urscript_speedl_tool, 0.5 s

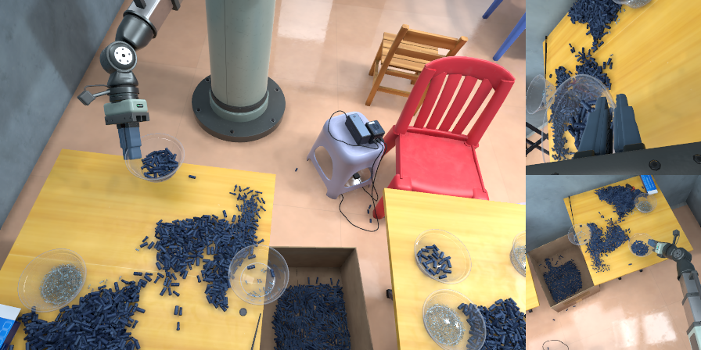R -262 696 486, 14 63 -76, -84 49 25, 10. Camera 1377, 6 84 53, 100 -7 0

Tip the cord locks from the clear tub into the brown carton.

speedl(in_tool([-0.182, -0.148, -0.055, 0.08, -0.06, -0.09]), a=5)
rq_move(233)
